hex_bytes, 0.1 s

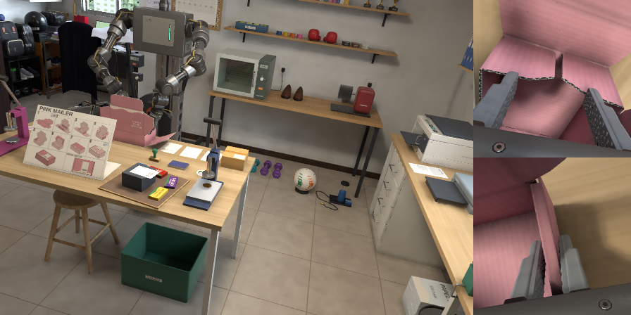R -633 873 2059, -11 86 -50, -97 3 25, 16. L -412 832 2027, -26 96 5, -16 1 -99, 69. Base. Camera 914, 5 42 90, 99 -13 0

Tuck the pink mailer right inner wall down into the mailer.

8038017FB7F17EB7F2EE18008008008008008005FF800800800
